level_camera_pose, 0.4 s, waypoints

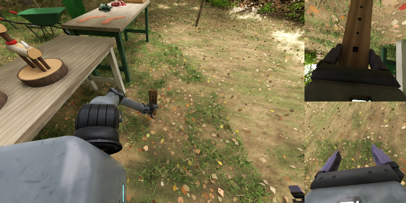R 580 537 -74, 71 64 29, 27 13 -95, 94. L 7 896 651, 13 66 74, -99 0 17, 82. Base. Head 80 52. Camera 1147, 0 79 61, 100 0 0
R645634232571564529527513405094 L502724413513566574401500517082 B500500500 E500500

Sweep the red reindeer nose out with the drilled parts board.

L501724409513565575401500517072
